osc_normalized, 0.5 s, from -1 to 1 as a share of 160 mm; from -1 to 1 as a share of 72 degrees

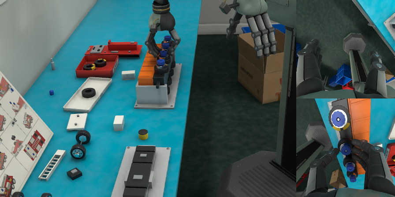R 449 -172 158, 1 0 -100, 71 -70 0, 33, tips 0 -26 145, 23 24 146, 0 25 147, -23 24 147. L 421 243 318, 0 0 -100, 0 -100 0, 126, tips 0 76 145, 23 -74 147, 0 -74 147, -23 -74 147. Base. Camera 1194 1143 808, -40 -78 -49, -87 49 -7

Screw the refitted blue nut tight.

[-0.033, -0.018, 0.005, 0.000, 0.000, 0.009, 0.51, 0.000, 0.013, 0.001, 0.000, -0.007, 0.000, 0.000, -0.014, 0.005, 0.000, -0.013, 0.000, 0.000, 0.000, 0.000, 0.000, 0.000, 0.000, -1.00, 0.000, 0.000, 0.000, 0.000, 0.000, 0.000, 0.000, 0.000, 0.000, 0.000, 0.000, 0.000, 0.000, 0.000, 0.000]
